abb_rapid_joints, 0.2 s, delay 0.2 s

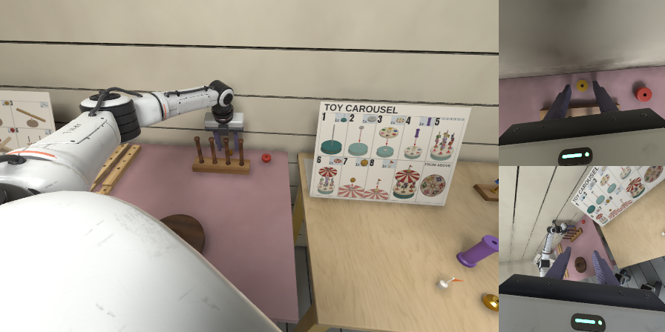R joints 107 50 -72 99 -55 72 -117, 461 -72 1273, 17 74 -65, -3 -66 -75, 54. L joints 69 56 -77 57 73 -69 42, 574 552 857, 20 17 -97, 64 -77 0, 54. Torso joints 402. Base. Head 41 43. Camera 133 55 1376, 55 48 -69, 66 -75 0
T_ROB_R: MoveAbsJ [107.4,50.1,-72.4,99.0,-54.8,71.9,-117.1], vmax, fine, tool0;
T_ROB_R: g_MoveTo 53.9;
T_ROB_L: MoveAbsJ [69.1,56.1,-77.2,56.5,72.7,-68.6,42.2], vmax, fine, tool0;
T_ROB_L: g_MoveTo 54.0;
Set_torso [401.7];
Set_base [0.0,0.0,0.0];
Set_head [41.2,43.3];

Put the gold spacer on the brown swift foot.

T_ROB_L: MoveAbsJ [68.8,55.8,-77.1,56.0,72.6,-67.9,42.0], vmax, fine, tool0;
